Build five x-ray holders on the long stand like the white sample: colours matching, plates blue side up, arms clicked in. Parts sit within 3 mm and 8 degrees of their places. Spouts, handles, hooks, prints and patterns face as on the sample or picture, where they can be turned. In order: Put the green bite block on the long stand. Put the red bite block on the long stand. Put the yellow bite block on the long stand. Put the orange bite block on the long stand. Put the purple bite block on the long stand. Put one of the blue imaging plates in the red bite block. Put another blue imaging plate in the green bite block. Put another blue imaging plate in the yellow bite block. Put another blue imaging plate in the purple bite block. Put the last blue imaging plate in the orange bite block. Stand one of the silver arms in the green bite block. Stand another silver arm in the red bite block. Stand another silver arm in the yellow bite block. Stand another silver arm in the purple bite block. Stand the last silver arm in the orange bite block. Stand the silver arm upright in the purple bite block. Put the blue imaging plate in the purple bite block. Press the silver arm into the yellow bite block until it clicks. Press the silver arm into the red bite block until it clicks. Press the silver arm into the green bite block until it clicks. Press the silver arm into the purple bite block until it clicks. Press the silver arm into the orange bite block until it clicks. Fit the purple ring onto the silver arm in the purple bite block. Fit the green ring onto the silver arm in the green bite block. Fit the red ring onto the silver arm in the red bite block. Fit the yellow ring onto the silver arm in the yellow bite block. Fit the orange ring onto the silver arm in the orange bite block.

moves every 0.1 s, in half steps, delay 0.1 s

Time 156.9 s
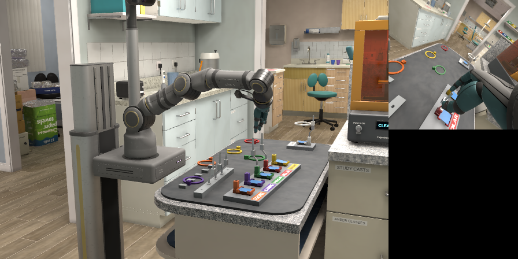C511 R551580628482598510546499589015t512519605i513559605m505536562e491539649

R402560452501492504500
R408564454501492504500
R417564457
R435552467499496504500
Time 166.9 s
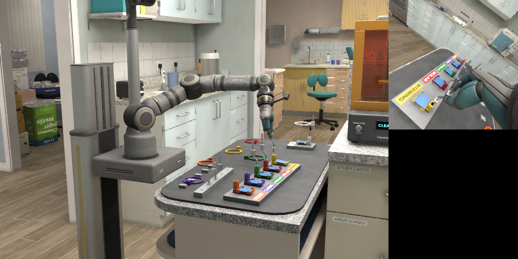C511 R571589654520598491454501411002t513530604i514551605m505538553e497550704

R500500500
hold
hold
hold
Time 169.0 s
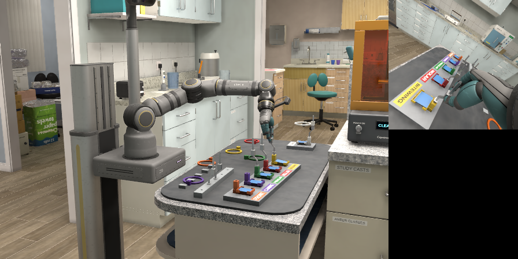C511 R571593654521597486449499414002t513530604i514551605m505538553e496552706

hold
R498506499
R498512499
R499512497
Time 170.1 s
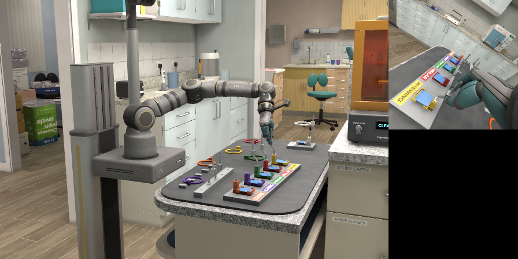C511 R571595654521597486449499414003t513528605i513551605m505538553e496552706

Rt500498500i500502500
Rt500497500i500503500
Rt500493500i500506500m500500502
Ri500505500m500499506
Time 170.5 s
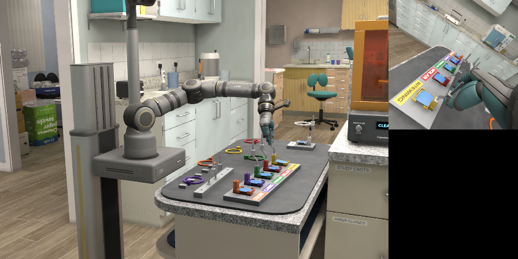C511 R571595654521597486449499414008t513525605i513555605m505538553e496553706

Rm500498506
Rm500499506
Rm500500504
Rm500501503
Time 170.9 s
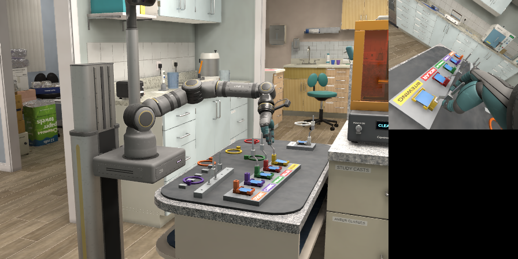C511 R571595654521597486449499414014t513521605i513558605m505536560e496553706

R497488501
R493470502
R491444503
R491424501
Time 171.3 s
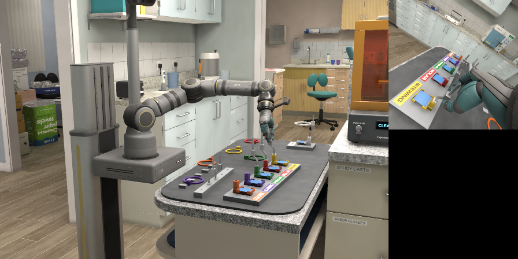C511 R570590655521597486449499414014t513521605i513558605m505537562e496550707

R496420501
R499430497
R499452497
R499476497
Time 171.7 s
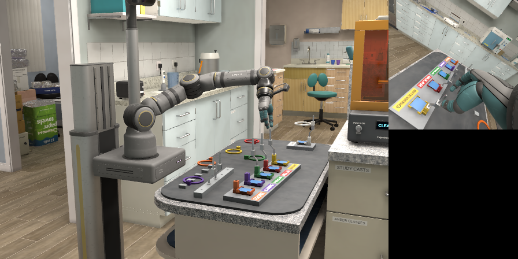C511 R569578655521597486449499414014t513521605i513558605m505537562e495546703

hold
R501498498
hold
hold
B500497500
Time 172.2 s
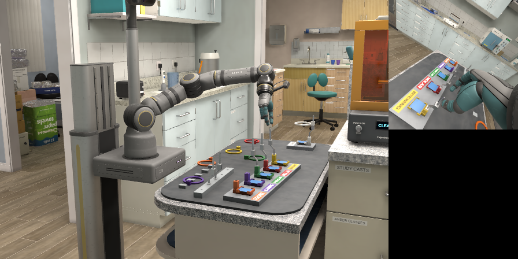C511 R569577655521597486449499414014t513521605i513558605m505537562e495546703

B500487500
B500472500
B500458500
B500448500
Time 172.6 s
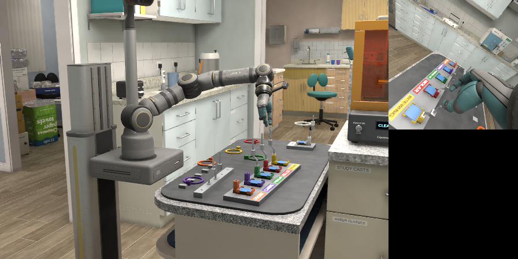C511 R565577646521597486449499414014t513521605i513558605m505537562e491546693

B500442500
B501440500
B501441500
B500447501
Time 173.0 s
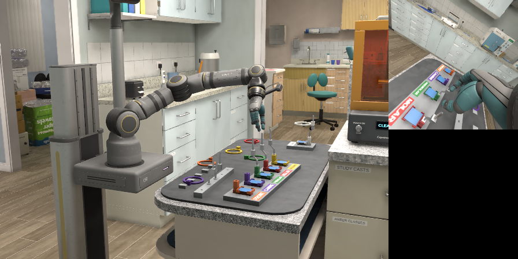C511 R555577622521597486449499414014t513521605i513558605m505537562e481546670

B500456501
B500468500
B500482500
hold
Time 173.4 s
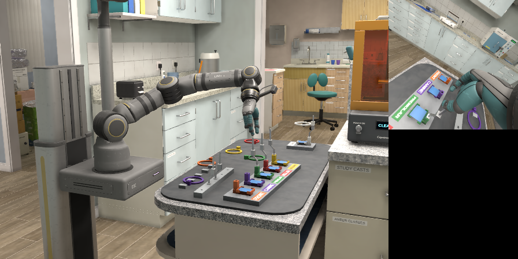C511 R549577609521597486449499414014t513521605i513558605m505537562e475546657

hold
hold
hold
hold
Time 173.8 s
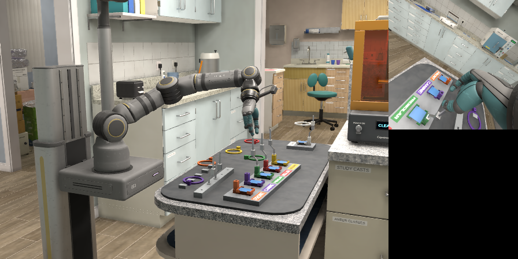C511 R549577610521597486449499414014t513521605i513558605m505537562e475546657

R479498487502498501500
R455498475501496503500
R425500459503494503500
R403504448503492505500
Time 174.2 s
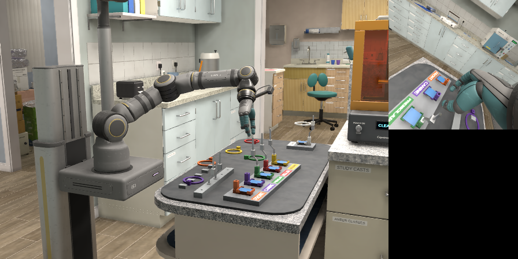C511 R543577606521597487451499413014t513521605i513558605m505537562e470542662

R388514442505490506500
R385524439505490506500
R387534439504490508500
R394542444502492507500
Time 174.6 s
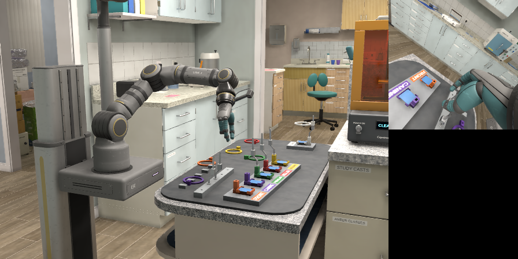C511 R525580597519598491456500410014t513521605i513558605m505537562e460535667

R423556459503494505500
R455566475
R483566488
R494556494
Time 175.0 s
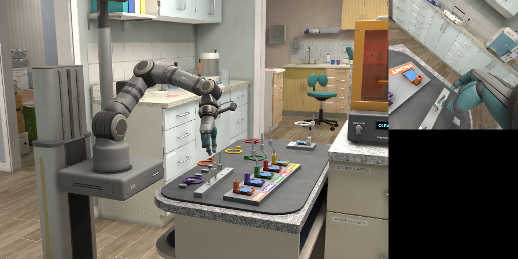C511 R512590591517598493460501409014t513521605i513558605m505537562e453531668

R499536497
hold
hold
hold
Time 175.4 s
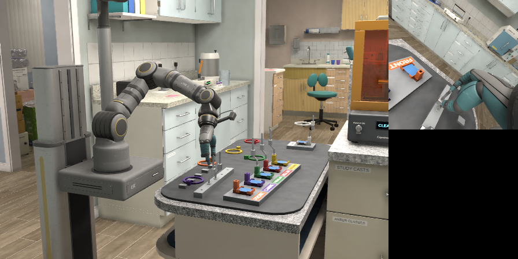C511 R512596591516598493459500409014t513521605i513558605m505537562e455533669

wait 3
R501500498
hold
hold
R504518499499498502500
R509536499
R509544499
R507538498
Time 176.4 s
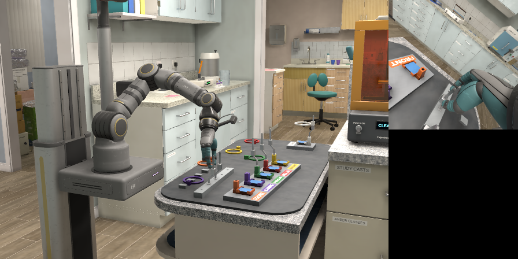C511 R513601591515599493460500408014t513521605i513558605m505537562e457535669

R503522497
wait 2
R501500498
hold
Rt500503500i500498500
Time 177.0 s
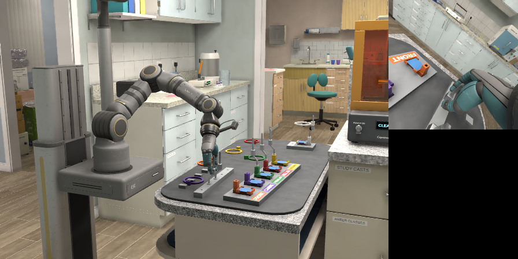C511 R514604591516599493460500408014t513521605i513558605m505537562e459536669

Rt500505500i500496500
Rt500505500
Rt500505500i500496500
Rt500505500i500496500
Ri500496500
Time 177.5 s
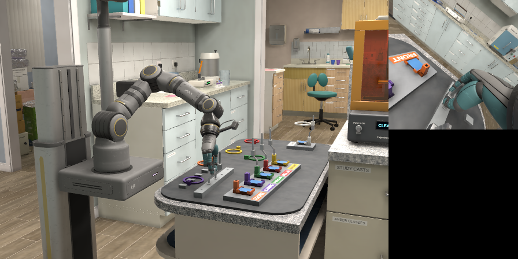C511 R514604591516599493460500408007t513526605i513554605m505537562e459536669

Rt500505500i500496500
Rt500502500i500495500
Rt500503499i500497499
Rt500507497i501493497m500500498
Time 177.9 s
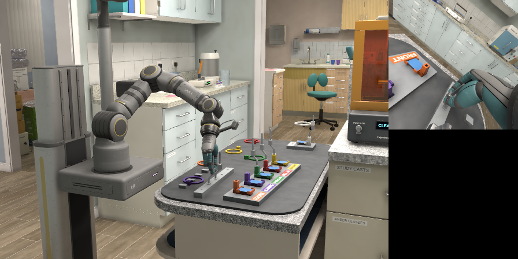C511 R514604591516598493460500408003t513529605i513551606m505537562e459536669

R499498497t501512496i502490496m500500497
R499484497t501511496
R501466498m500500497
R501458498501498498500m500500497
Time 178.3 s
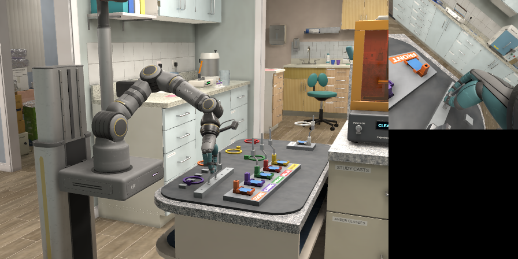C511 R514603590516599493460500408001t513530604i514551605m505537559e458535669

R503462499503494499500
R503474499505486497500
R505484497507478498500m500500498
R505492497507476498500
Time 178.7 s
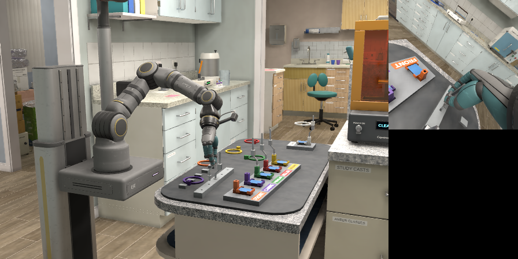C511 R514597591517598496465502406001t513530604i514551605m505537557e454530667

R505496497507480498500
Rm500500498
hold
R501498498
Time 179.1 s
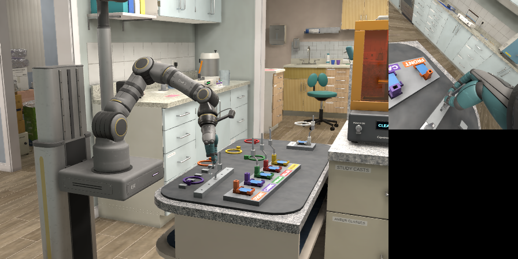C511 R515596591518598501475505403001t513530604i514551605m506537555e453528665

Rm500501498
hold
R501500498500498500500
R503500499503492499500
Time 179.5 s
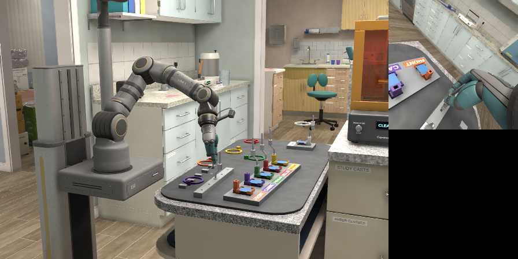C511 R515596591518598501476505403002t513530604i514551605m506538552e452527665

R504498499507484498500
R507496498509474499500
R509496497511466499500
R512494495513460498500
